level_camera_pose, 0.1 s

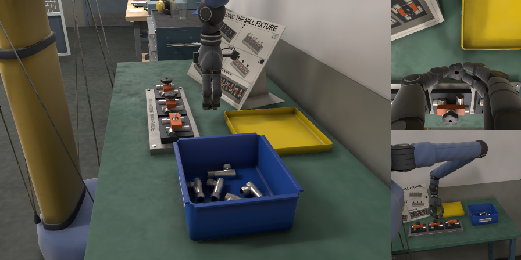R 45 397 932, 0 100 1, 9 1 -100, 29, tips 0 -26 176, 15 25 177, -15 26 178. Base. Camera 456, 0 47 88, 100 0 0
R511599483500600501509501400029t500500500i500500500m500500500 B500500500

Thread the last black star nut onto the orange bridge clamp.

R505593475500600501519501402014t500516494i500487497m500485496
